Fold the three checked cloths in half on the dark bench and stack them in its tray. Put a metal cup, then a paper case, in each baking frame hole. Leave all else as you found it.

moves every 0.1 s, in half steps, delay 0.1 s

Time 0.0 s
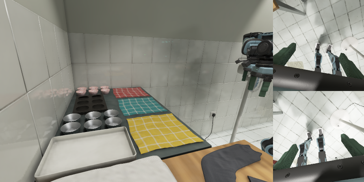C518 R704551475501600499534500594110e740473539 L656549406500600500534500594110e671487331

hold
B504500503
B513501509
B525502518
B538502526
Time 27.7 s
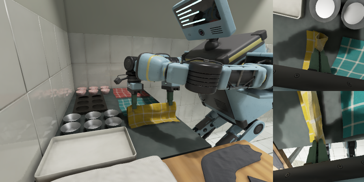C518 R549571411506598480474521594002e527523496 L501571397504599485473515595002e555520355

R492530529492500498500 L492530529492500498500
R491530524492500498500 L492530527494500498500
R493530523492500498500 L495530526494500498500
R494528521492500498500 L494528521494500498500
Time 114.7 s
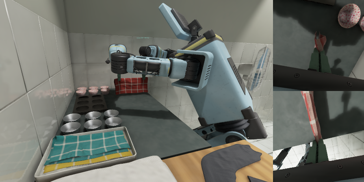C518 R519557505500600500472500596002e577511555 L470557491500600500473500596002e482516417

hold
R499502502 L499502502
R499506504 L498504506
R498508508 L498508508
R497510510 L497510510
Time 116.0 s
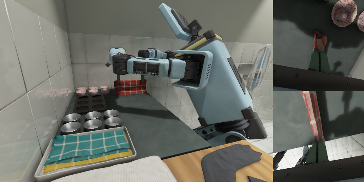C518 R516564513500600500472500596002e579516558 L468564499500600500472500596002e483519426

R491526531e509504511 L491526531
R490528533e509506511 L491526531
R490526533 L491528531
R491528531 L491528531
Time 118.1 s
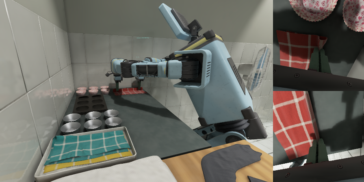C518 R511585533500600500472500596002e582526562 L462585519500600500472500596002e491528448

R502482494 L502482494
R502478494 L502480494
R502476494 L502476494
R502476494 L502474494
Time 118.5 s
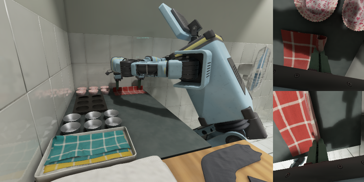C518 R511581531500600500472500596002e582524562 L462581518500600500472500596002e490526446

R502474492 L502472492
R503472490e500478500 L503472490
R503468488 L501470488
R503466488 L501468488
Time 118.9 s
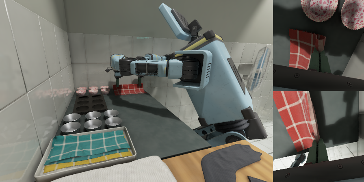C518 R512575530500600500472500596002e581520562 L463575516500600500472500596002e488523443

R503466488 L503464488
R503466488 L504464487
R505464485500502500500 L503464488
R505462483500504500500 L501464488500502500500
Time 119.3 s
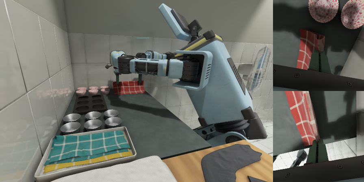C518 R512567527500600500473500596002e581516561 L464567513500600500472500596002e487520440

R507464475498510499500 L502464494500512500500
R508464465493522502500 L499462504499524502500
R508464459489530503500 L499464510501530502500
R507464454489534503500e502484499 L500464513501534502500
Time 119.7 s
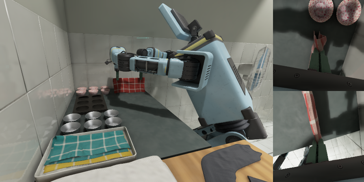C518 R514560521498600497484503599002e581514561 L464560513499600500484500599002e487517440

R506466452489534503500e499482496 L502466513501534504500
R504466451489534503500 L502466513501534504500
R501470452489534503500 L505468512501534504500
R500472452489532503500 L507470512501534502500
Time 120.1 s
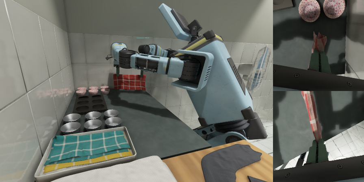C518 R515553511494599490510511599002e580511560 L464552516497600502510499600002e489513443

R497474453491532504500 L509476511501532502500
R496476457491532504500 L509476511501532502500
R493480458491532504500 L509478511501532504500
R491482460489530503500 L512482510501530504500
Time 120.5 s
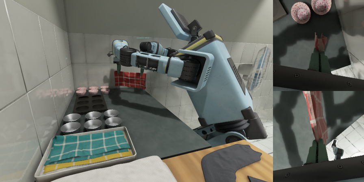C518 R514547500488598484535519592002e578508556 L467546518495600504537498593002e490509444

R490484462489530503500 L512486510501530502500
R490488464491528504500e492486485 L512488508501528502500
R489490466493526502500 L512490508499528502500e504488499
R489492467493526502500 L512492508499526502500
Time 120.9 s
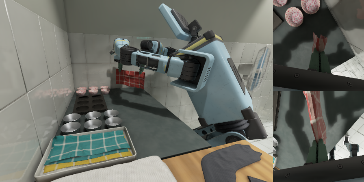C518 R512544493483597481551525582002e577507554 L469544520494600505554499584002e490508445

R488494471491524504500 L512494508501524502500
R487498473491522504500 L513498506501522502500
R488500476493520502500 L511498505501522502500
R488500478494520500500 L511500505501520502500
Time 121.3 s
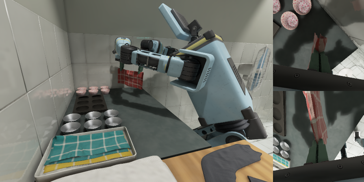C518 R508543486477595479566531568002e575506551 L472543521494600507570500572002e490507445

R489500482496518501500 L509502505501518502500
R490502485495516503500 L509502505501516502500
R491502487495510503500 L506502502500512500500
hold
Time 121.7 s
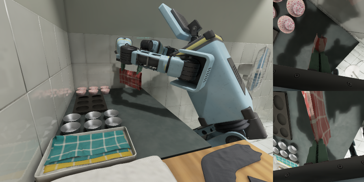C518 R506543483473594479573534559002e573506549 L474543522494599508578500563002e490507444

hold
R502500499500500500500
hold
hold
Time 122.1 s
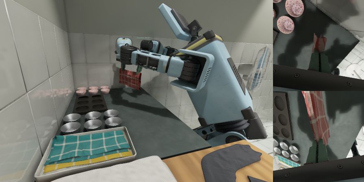C518 R506543483473594479574535558002e573506548 L474543522494600508578500562002e490507444

L499500502
B501500503
B503501510
B505501519
